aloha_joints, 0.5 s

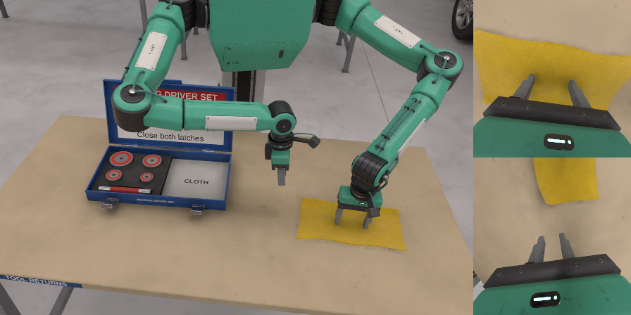R joints 73 23 -94 108 -110 78 16, 483 2 101, 5 12 -99, 94 -33 0, 30. L joints 77 33 -106 86 80 -66 36, 612 186 14, 0 0 -100, -34 -94 0, 70. Torso joints 695. Base. Camera 1269 -311 876, -75 16 -65, 19 98 3
[1.346, 0.584, -1.850, 1.497, 1.398, -1.158, 0.633, 0.64, 1.278, 0.404, -1.638, 1.889, -1.926, 1.361, 0.284, 0.28, 0.695, 0.000, 0.000, 0.000]

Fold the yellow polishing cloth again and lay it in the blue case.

[1.340, 0.584, -1.851, 1.494, 1.394, -1.153, 0.628, 0.55, 1.279, 0.404, -1.638, 1.888, -1.925, 1.361, 0.283, 0.28, 0.695, 0.000, 0.000, 0.000]
